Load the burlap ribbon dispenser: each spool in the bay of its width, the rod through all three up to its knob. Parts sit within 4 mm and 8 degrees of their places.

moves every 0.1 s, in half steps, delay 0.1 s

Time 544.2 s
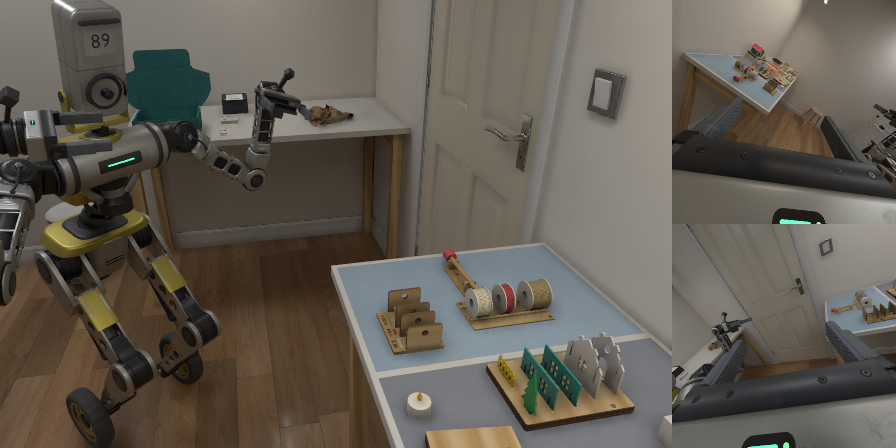C527 R392570485587507548546520414110e331637457 L468592604540507409414467460110e427658653

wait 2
L500498496500502500500
L499496488502504500500
L497496482504506498500e512492495
L495494476504506498500e519490491
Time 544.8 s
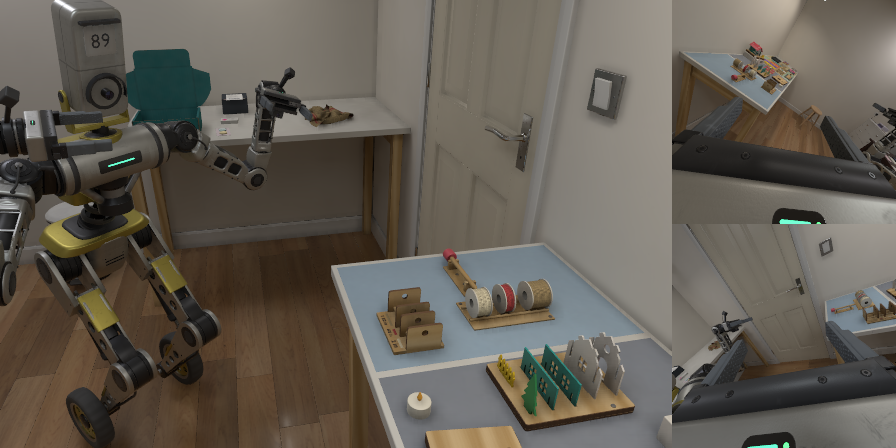C527 R392570485587507548546520414110e331637457 L468592602537508408413468462110e428657653

L496492468504508498500e521488491
L494490462506510498500e523482491
L492490457508512496500e527476490
L491490453510514497500e529474492
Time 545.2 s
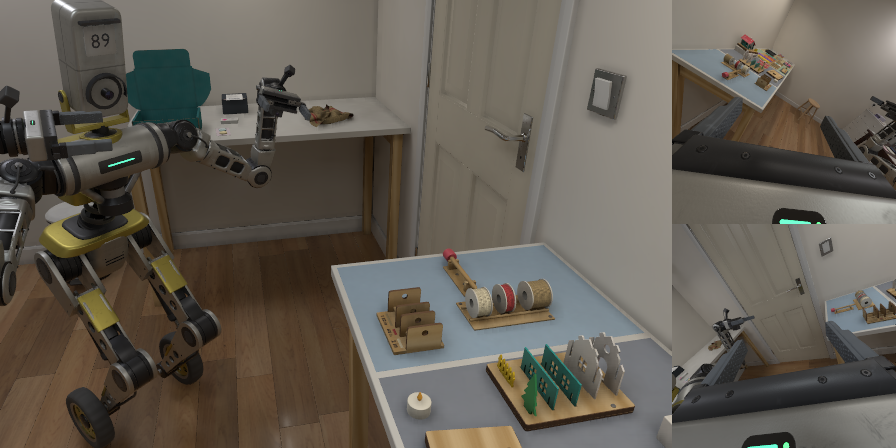C527 R392570485587507548546520414110e331637457 L466590594531512406410471467110e433653651

L489490449512514497500e531468492
L485490447514514497500e531464492
L485492447516512495500e531462492
L485494449518512495500e531460490
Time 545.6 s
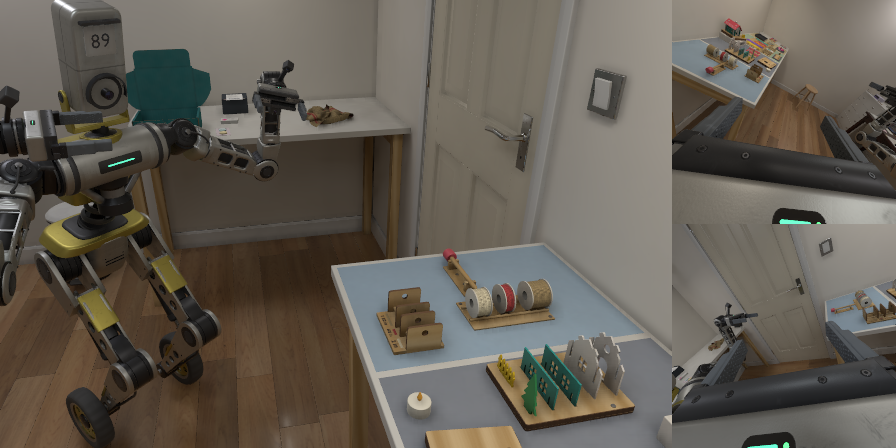C527 R392570485587507548546520414110e331637457 L464588584522520405407476473110e438648650

L485498451518510495500e526456494
L485500453520508495500e524454495
L485504455522508495500e522450499
L488508461522506495500e518448499
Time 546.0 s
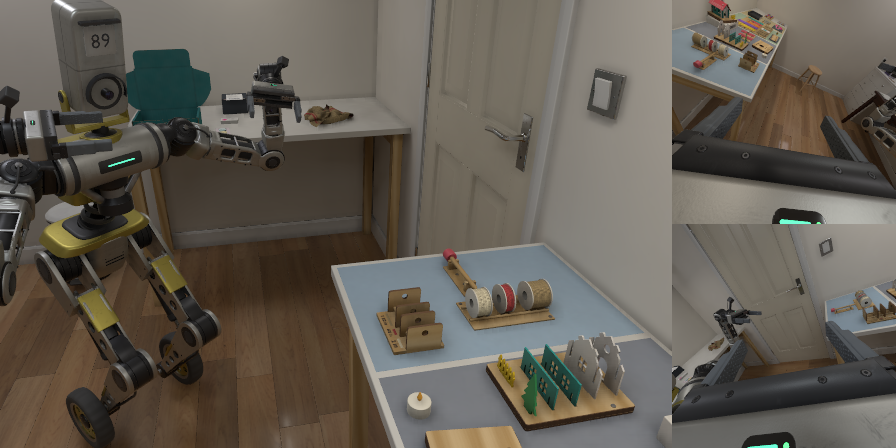C527 R392570485587507548546520414110e331637457 L460588572516536408404485477110e445635648

L494512468524502495500e514450505
L497514476524498495500e510448507
L501518482524496497500e505452510
L507520488522494497500e501456512
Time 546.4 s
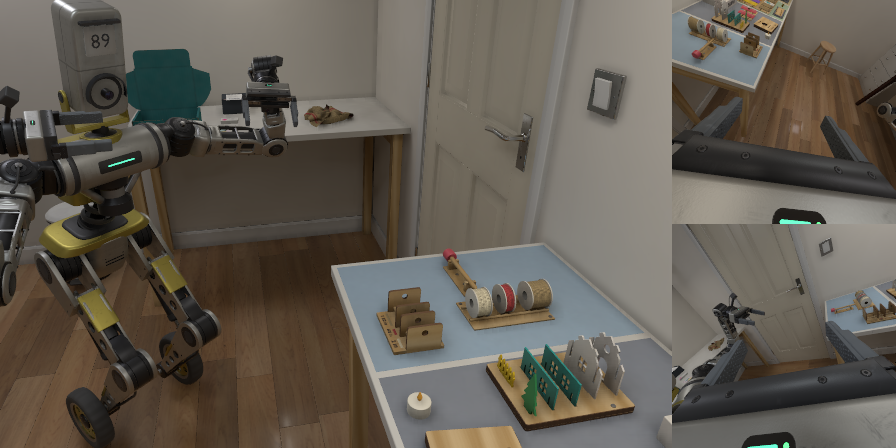C527 R392570485587507548546520414110e331637457 L459591566518552416404492474110e448624650

L512522495522492497500e497456516
L516524503522490499500e493456520
L518524509520488501500e491462522
L521524515518486501500e491468520
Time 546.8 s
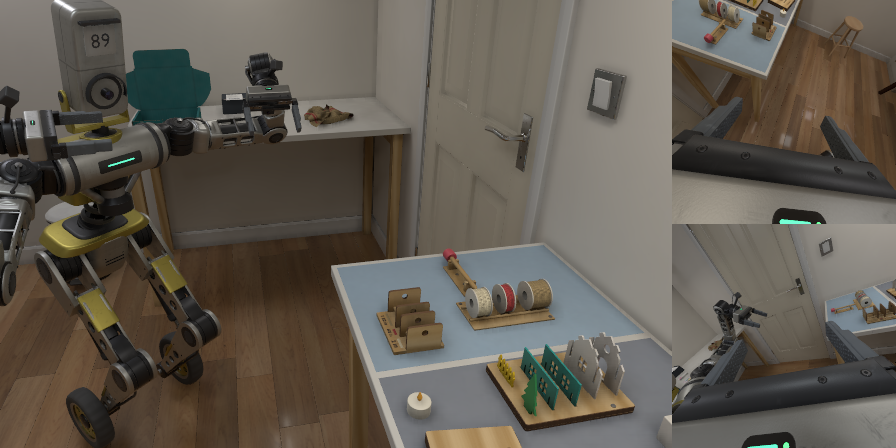C527 R392570485587507548546520414110e331637457 L463596566524564427406498467110e447615653

Re500500500 L523524519518486503500e487472519
L523524523516486503500e485474519
L522524527514486503500e483480521
L522524529512486505500e483484519
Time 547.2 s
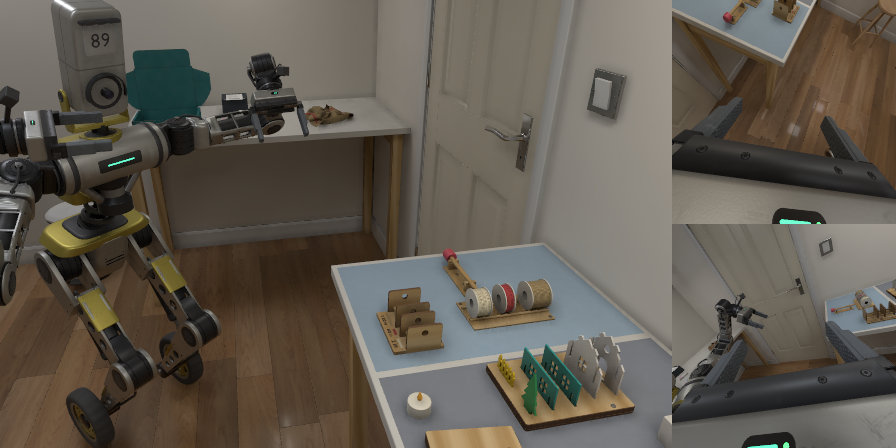C527 R392570485587507548546520414110e331637457 L468601571530573439410501456110e444610658

L520522529510486505500e485488515
L518520527510486505500e487490513
L516518527508488504500e485490515
L515516525506488504500e487492513
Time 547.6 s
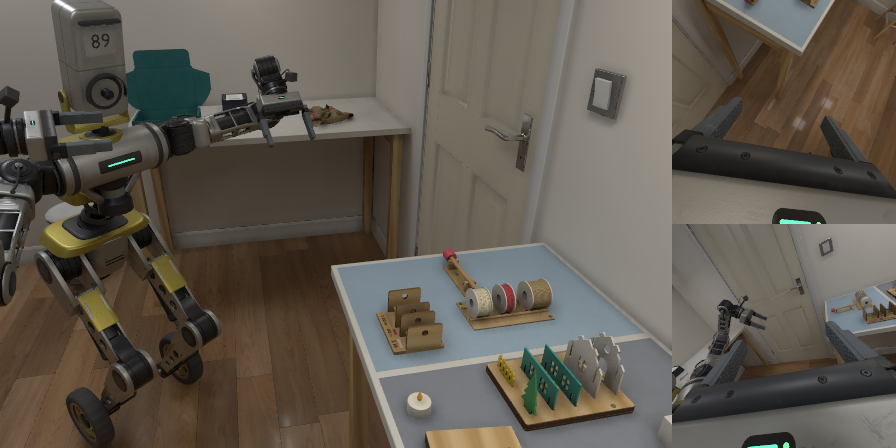C527 R392570485587507548546520414110e331637457 L472606577533578447415501448110e441607662

L513514521506490504500e489496511
L511514517504492504500
L507510514502494502500
L505508512502496502500
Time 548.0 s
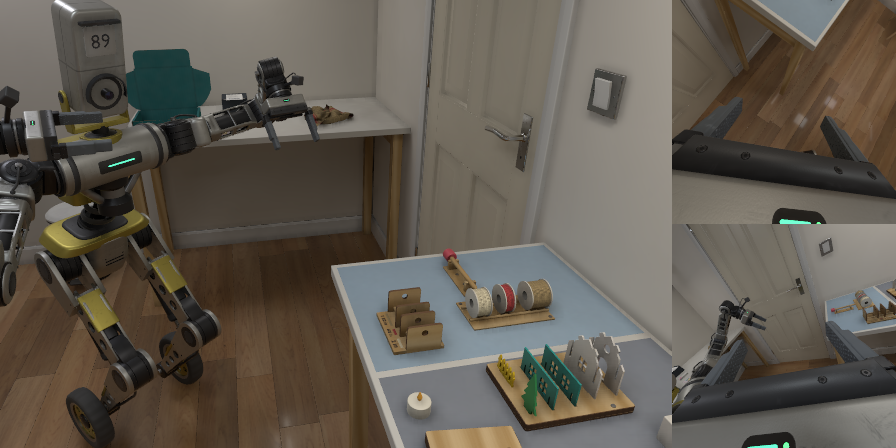C527 R392570485587507548546520414110e331637457 L474608581534580451418500443110e439607663

L504506506
L502502502
hold
hold
hold
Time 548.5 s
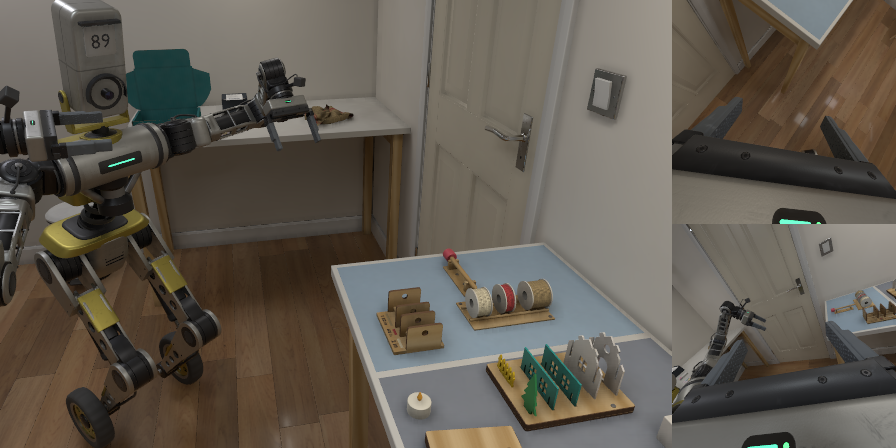C527 R392570485587507548546520414110e331637457 L475609582534581452419500442110e438607664

B504500494
B512500480
B523499461
R500502496 L502502496 B532498447
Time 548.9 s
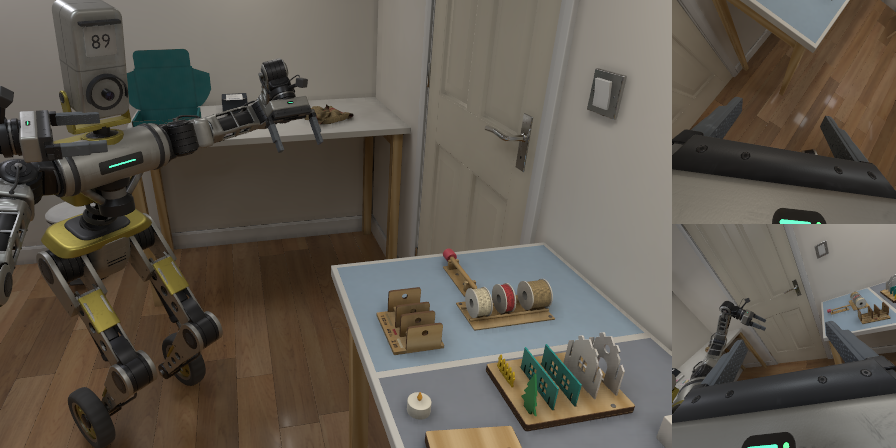C527 R390570480590507543541520411110e328637455 L478609571531581450415500447110e447607655

L500502494 B536498442
B534499446
B526499457
B515499474
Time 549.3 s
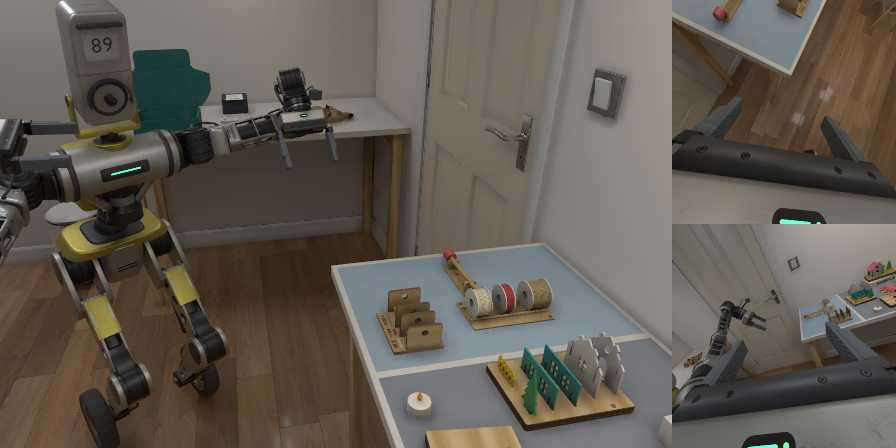C527 R385570464595507529528520406110e321637450 L486609541524581446409500460110e465607632

L500498504 B506500491
R500498504 L500498506500498500500 B508500501
B518500502
B531500501
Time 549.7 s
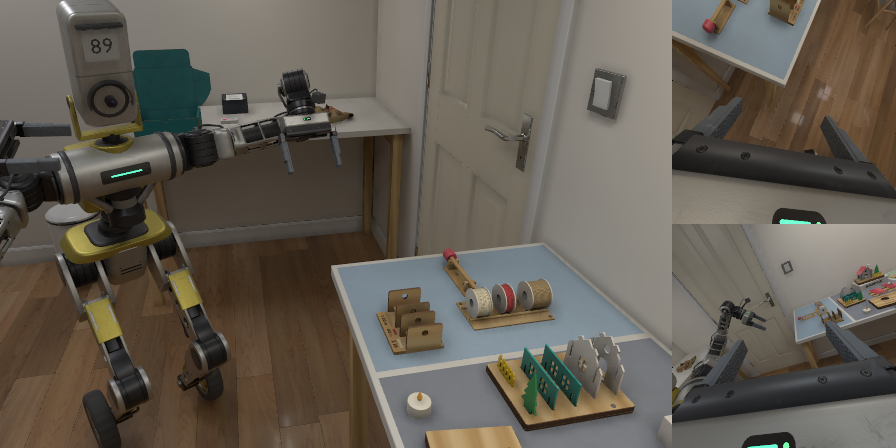C527 R385569460596507527525519405110e319637447 L488609535523581446408500461110e471607623

B541500500
B550500500
B557500500
B562500500
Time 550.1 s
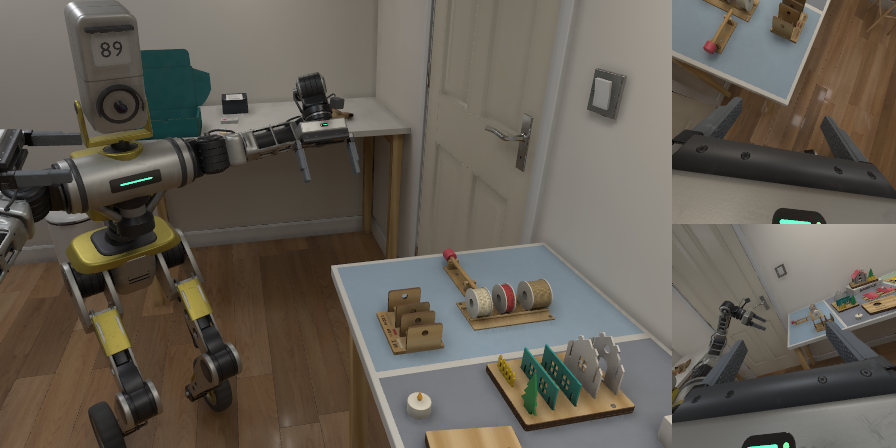C527 R397570445596507527525520405110e330637434 L500609520523581446408500461110e482607611

B565500500
B566500500
B566500500
B565500500
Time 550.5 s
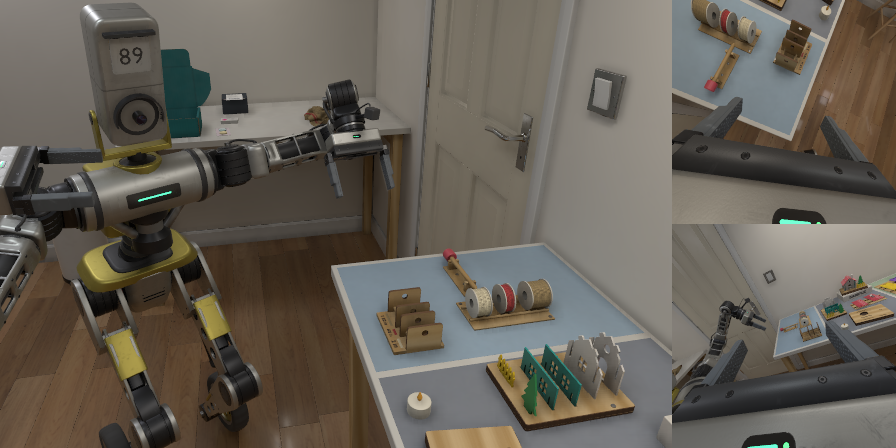C527 R415570423596507527525520405110e347637412 L518609498523581446408500461110e499607589

B561500500
B555500500
B547500500
B539500500
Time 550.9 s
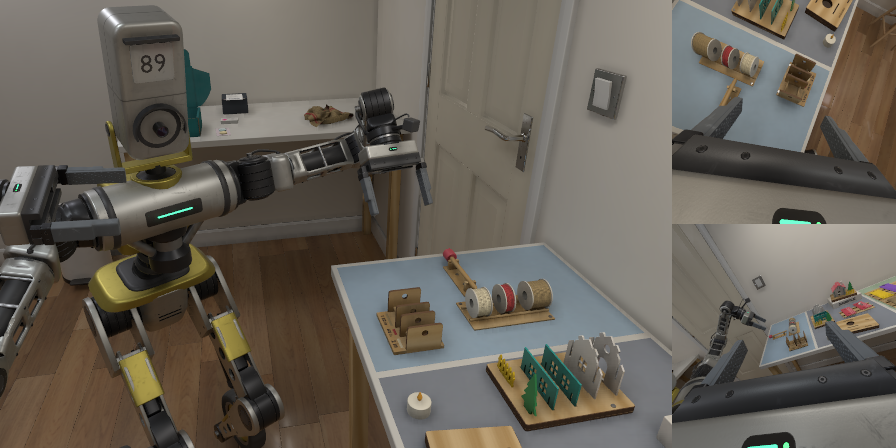C527 R431570403596507527525520405110e364637392 L534609478523581446408500461110e516607568

B529500500
B518500500
B508500500
hold
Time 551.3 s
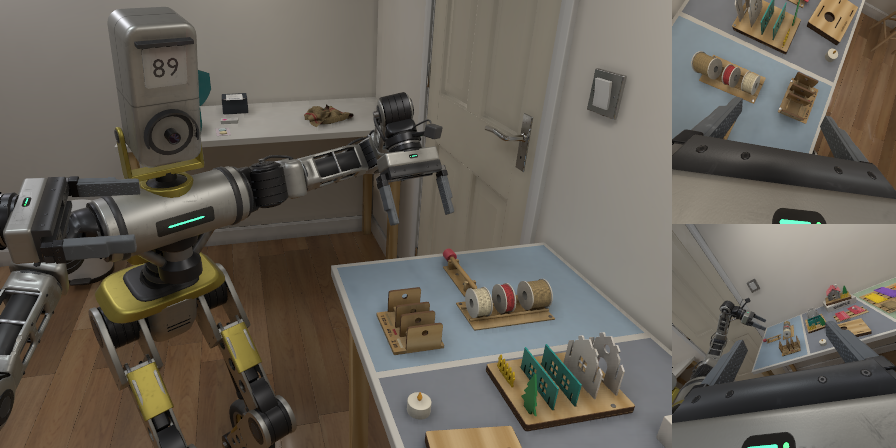C527 R438570394596507527525520405110e373637381 L541609469522581446408500461110e525607558

hold
hold
hold
L518508499502502500492
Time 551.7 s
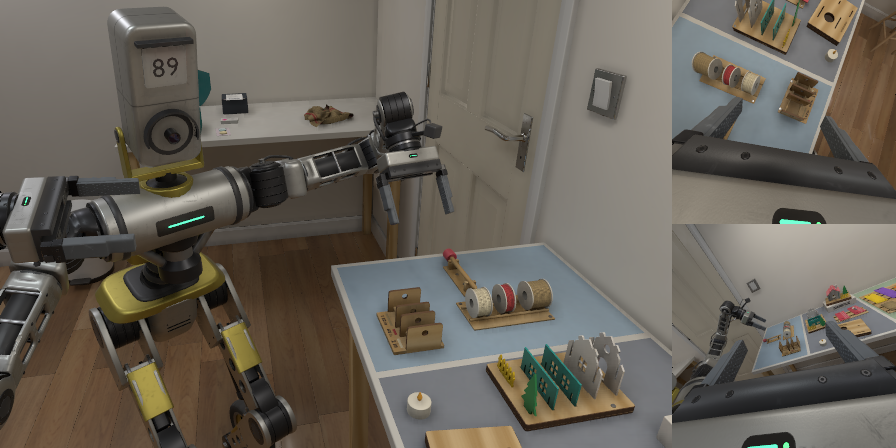C527 R438570395596507527525520405110e373637381 L541609469523581446408500461110e525607557

L538518498502506500474
L564528496504510502500
L584536495504512502480
L595542491504512500500
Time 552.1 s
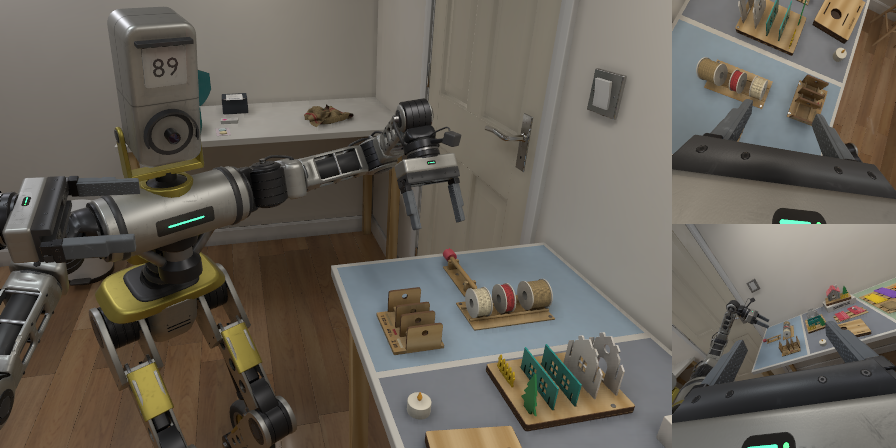C527 R438570394596507527525520405110e373637381 L551614469519582447406500466070e525608557

L599544494506514500482
L599544494506514500500
L595550491506512500492
L575560490504510500500
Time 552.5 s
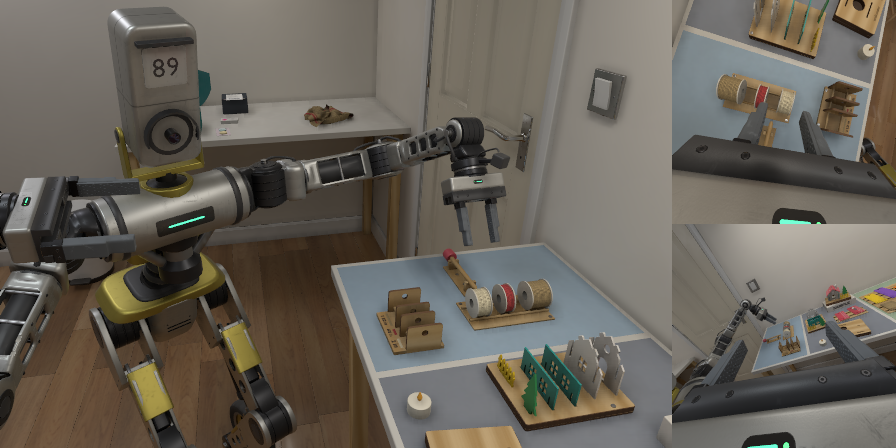C527 R438570394596507527525520405110e373637381 L573623467513585448403500476038e529609550

L553566489502508500500
L529558490
L511544491
L502524496
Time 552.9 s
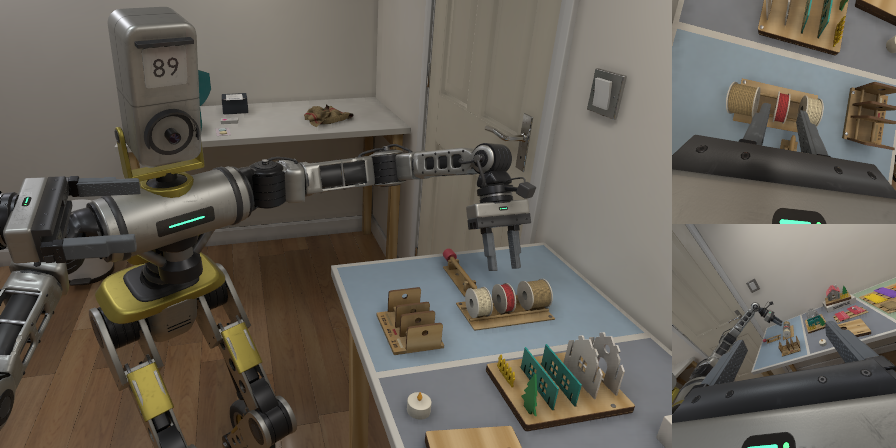C527 R438570394596507527525520405110e373637381 L582636465510586449402500481038e531611543

hold
L500500500
hold
hold
L500512492502500500500
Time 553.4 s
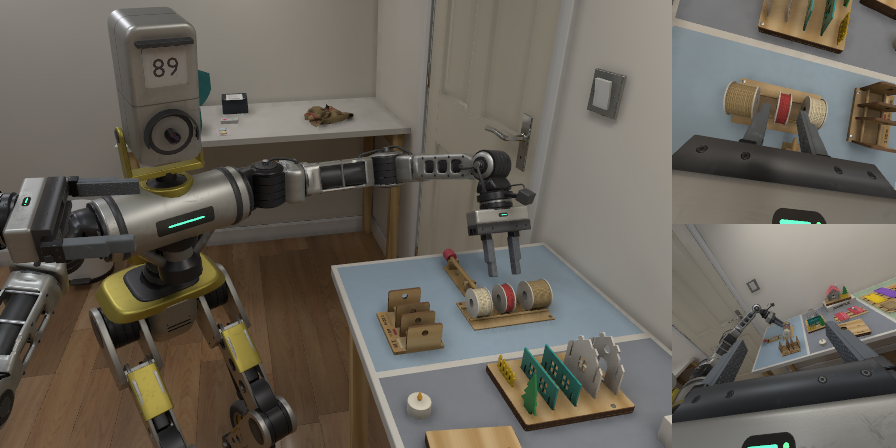C527 R438570394596507527525520405110e373637381 L583638464510585449402500480038e531612544

L501526484
L503532482
L503526484
L501514490
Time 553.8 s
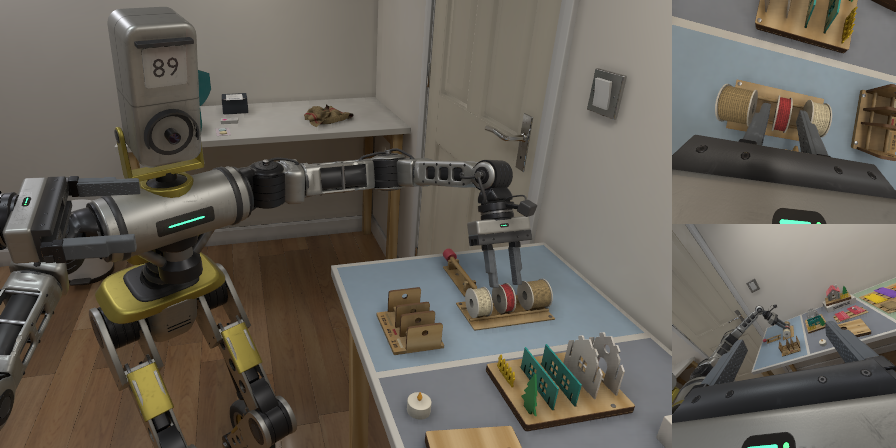C527 R438570394596507527525520405110e373637381 L583644461510586450402500481038e531614542

L500506496
hold
L502500500500500500494
hold
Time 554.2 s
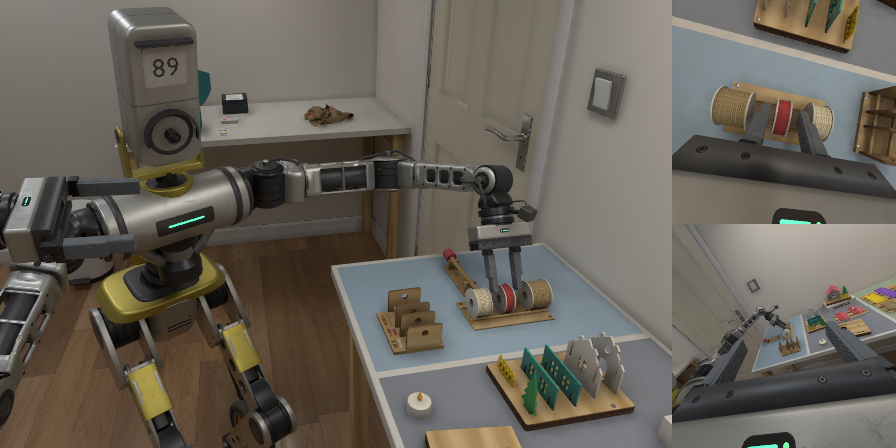C527 R438570394596507527525520405110e373637381 L583645460510586450402500480038e532614541

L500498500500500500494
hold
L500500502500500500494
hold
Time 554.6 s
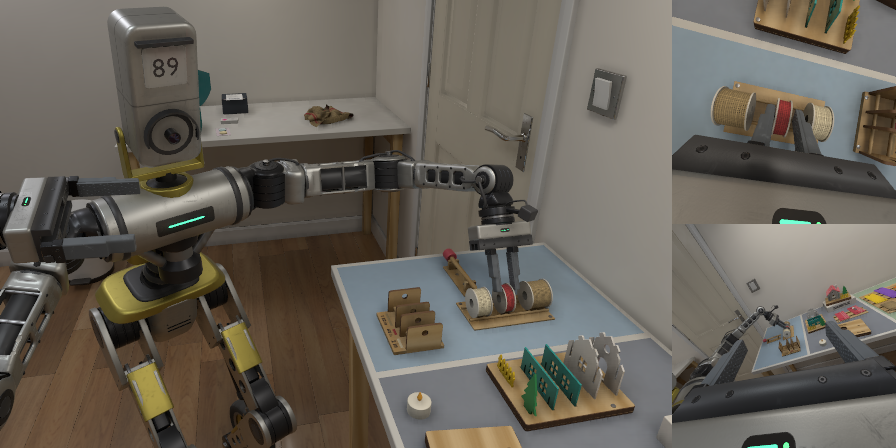C527 R438570394596507527525520405110e373637381 L583644460510586450402500481021e532614541

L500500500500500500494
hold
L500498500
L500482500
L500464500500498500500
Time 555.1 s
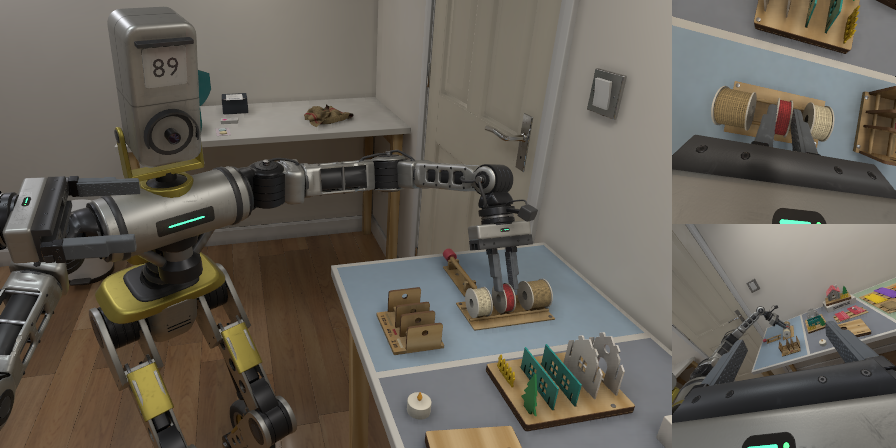C527 R438570394596507527525520405110e373637381 L583644461510586450402500481021e532613541

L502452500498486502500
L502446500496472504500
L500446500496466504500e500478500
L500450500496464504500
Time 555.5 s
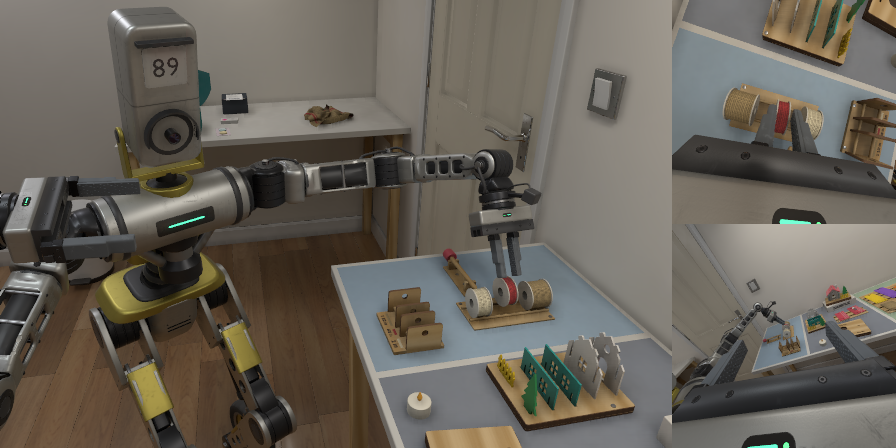C527 R438570394596507527525520405110e373637381 L583635461514585450405498470021e532611540

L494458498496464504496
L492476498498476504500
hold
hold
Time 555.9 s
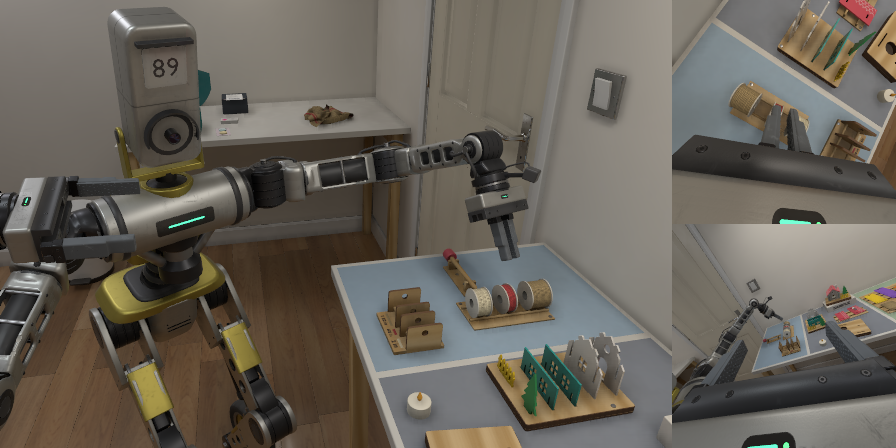C527 R438570394596507527525520405110e373637381 L582626460523585452414495449011e532608541

L500500500500500500504
L500504504500506500500
L500508508502512498514
L501516514502520496500
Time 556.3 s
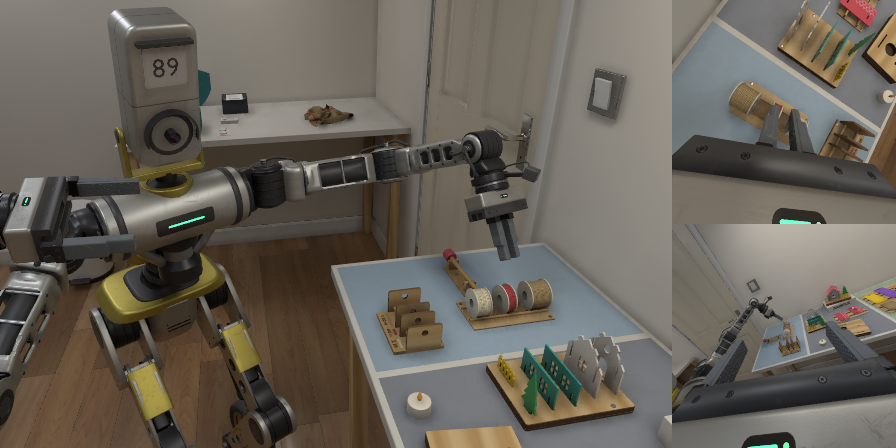C527 R438570394596507527525520405110e373637381 L582626461523585452414495450015e531608541

L501524516502528496510
L501534516504530496500
L501538512504528496500
L502538506502520496500
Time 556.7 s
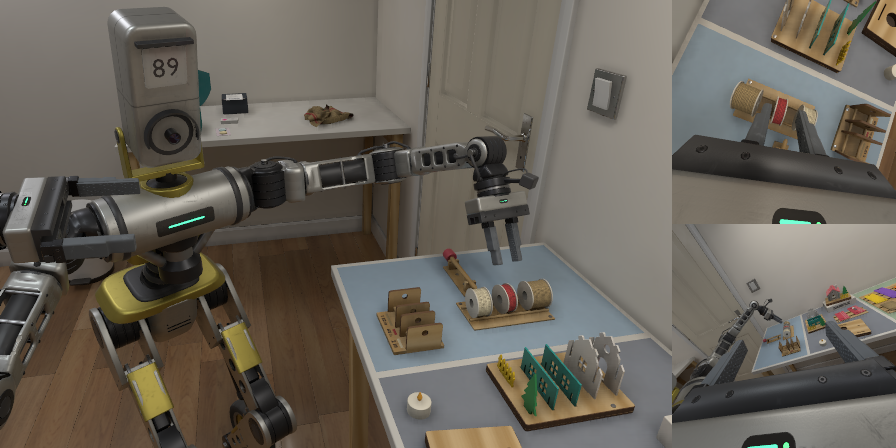C527 R438570394596507527525520405110e373637381 L582632464515585450405499469035e531611544

L502532500502512498500
L500520498
L500506498500502500503
hold
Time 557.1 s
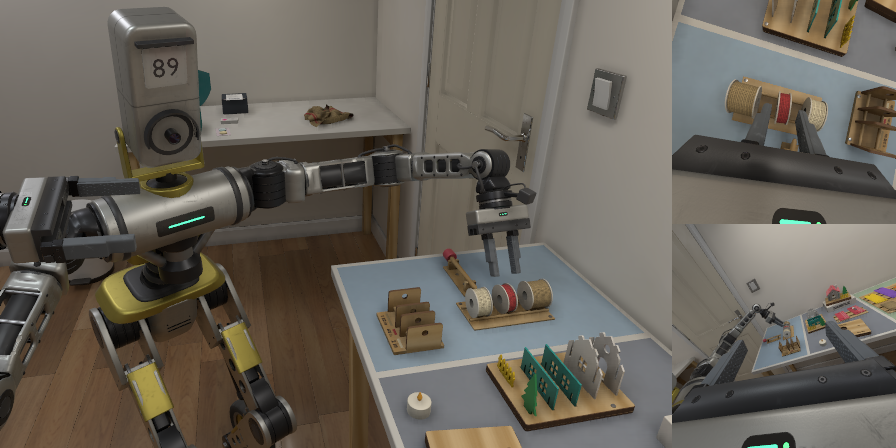C527 R438570394596507527525520405110e373637381 L583638464512586450403500476035e531612544

hold
hold
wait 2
L500512494500494500500
L501526486500488500500
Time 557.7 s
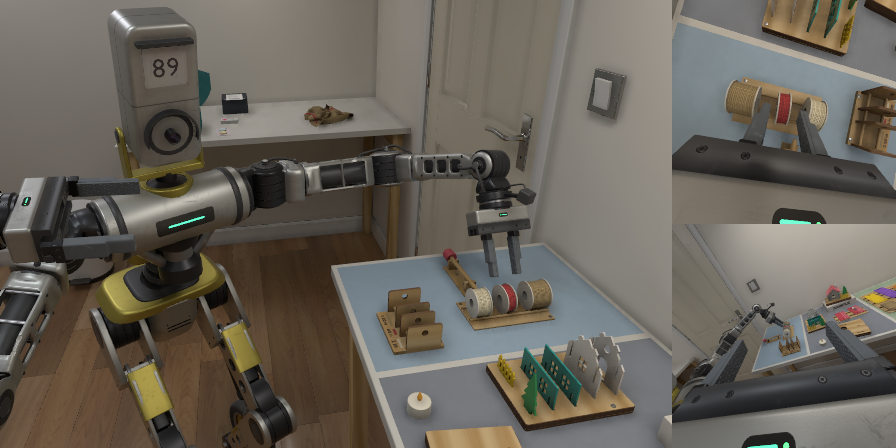C527 R438570394596507527525520405110e373637381 L583638464512586450403500477038e531612544

L503532482500490500500
L503528482500494500500
L503518490
L502506496
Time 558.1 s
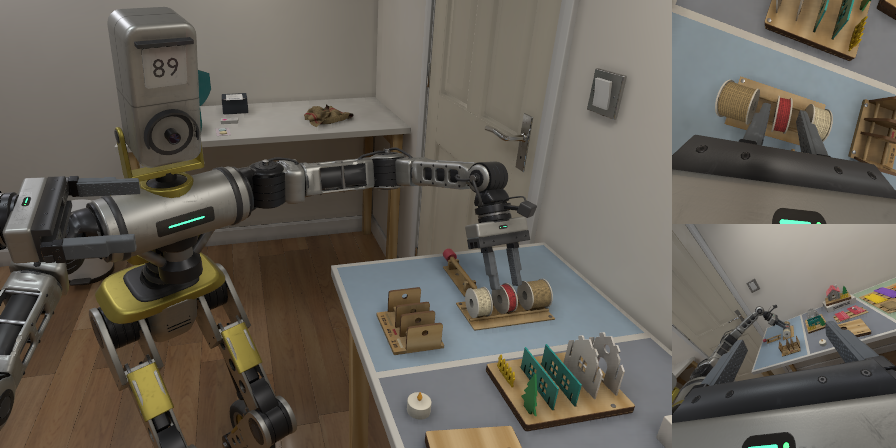C527 R438570394596507527525520405110e373637381 L583644461515586451405500470038e531613543

hold
L500500500500500500494
hold
L500500500500500500494
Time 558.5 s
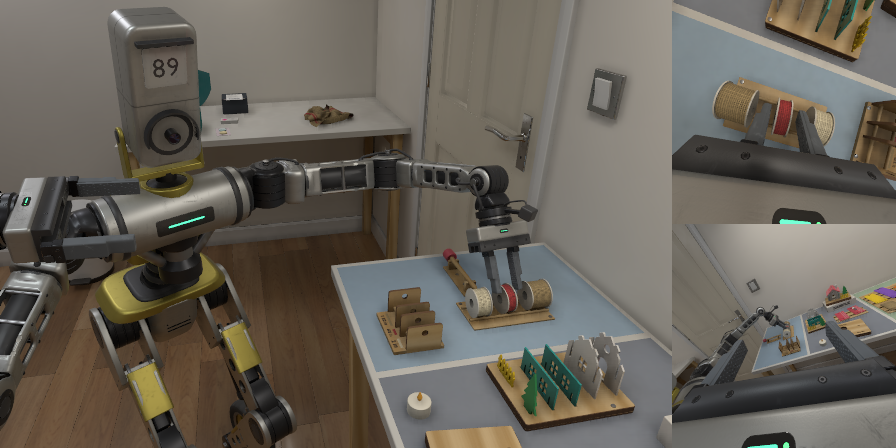C527 R438570394596507527525520405110e373637381 L584645460516586451405500470032e531613542

hold
L500500500500500500494
hold
L500500500500500500494
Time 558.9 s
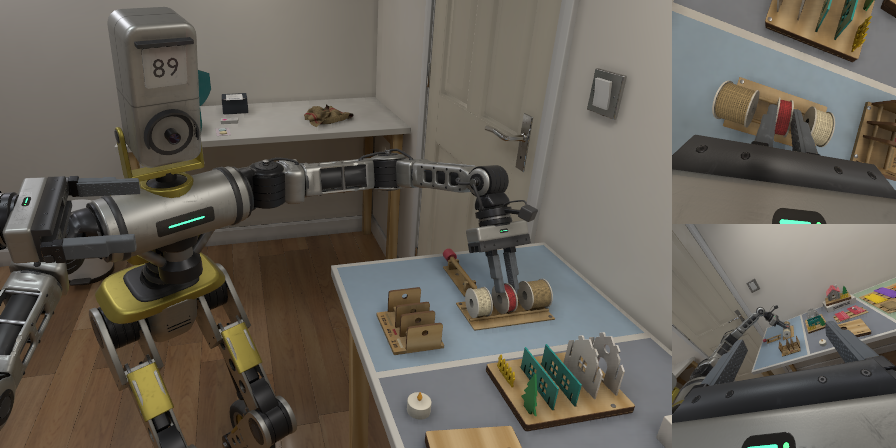C527 R438570394596507527525520405110e373637381 L584645460516586451405500470021e531613542

hold
L500496500
L500480500
L500462500498498500500
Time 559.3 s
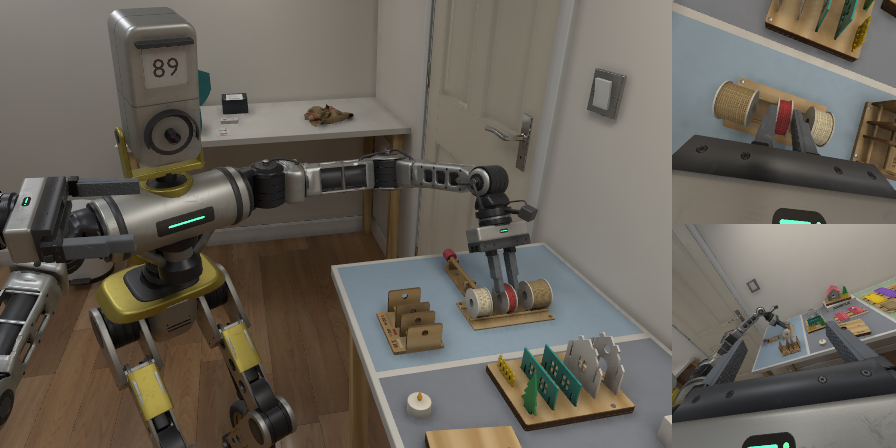C527 R438570394596507527525520405110e373637381 L584644460516586451405500470021e531613542

L502448500498486502500
L502444500496472504500
L500444500496466504500
L498448500496464504500
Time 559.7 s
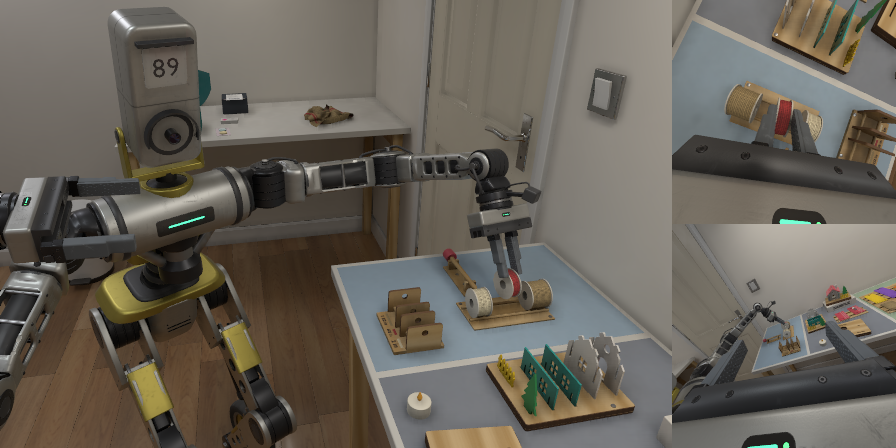C527 R438570394596507527525520405110e373637381 L584633460521585452410498457021e532610541

L488456495496462506500
L476468493494462506500
L465480488494462504500
L453490485496462504500
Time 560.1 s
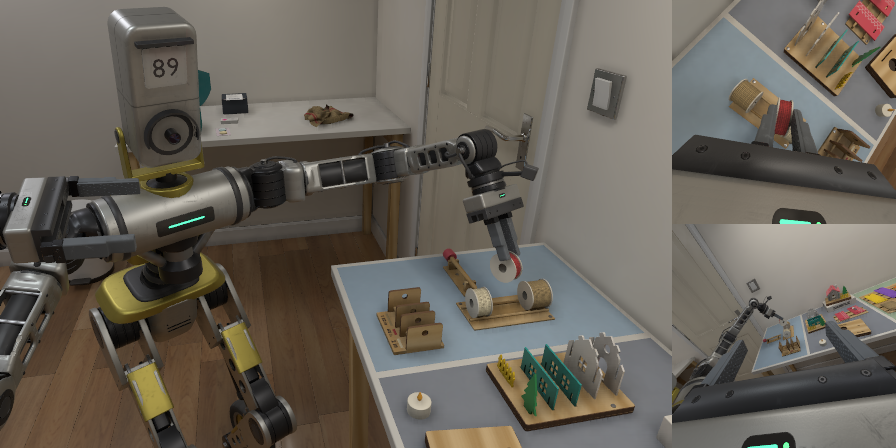C527 R438570394596507527525520405110e373637381 L581625460530584455423493436021e532609541

L445496483496462506500
L443500483494462506500
L443502485494462506500e503492488
L443502485496462506500e503486484
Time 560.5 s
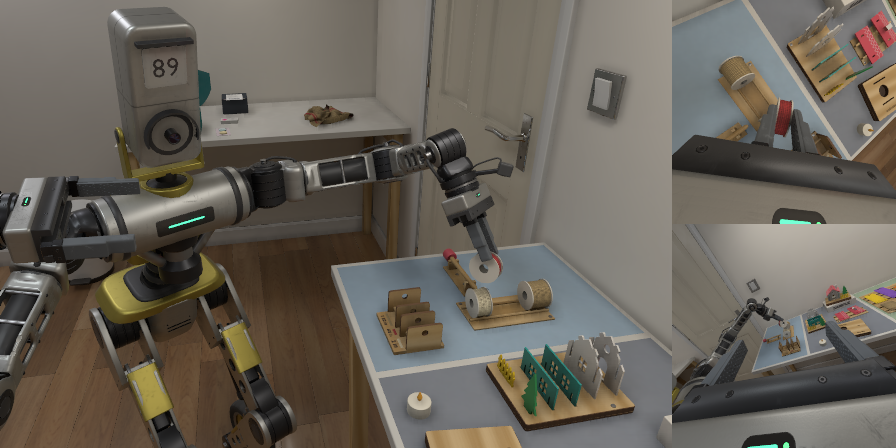C527 R438570394596507527525520405110e373637381 L568624456540584463448487416021e532608540

L441500483496464506500e505488474
L441500483496462506500
L441502483496462506500
L443500483494462506500
